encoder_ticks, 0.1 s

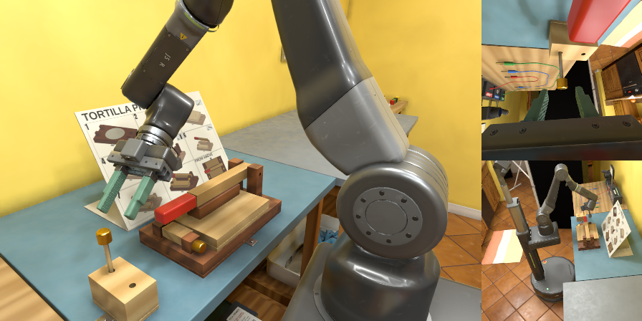R joints 5 38 93 54 74 49, 461 102 161, -10 79 -60, -99 -13 0, 45. Torso joints 503. Base. Camera 75 403 429, 43 -82 -37, -88 -47 2
2104,2483,3112,2665,2889,2607,45,503,0,0,2048

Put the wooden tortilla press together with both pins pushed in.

2095,2487,3117,2672,2879,2604,45,503,0,0,2048
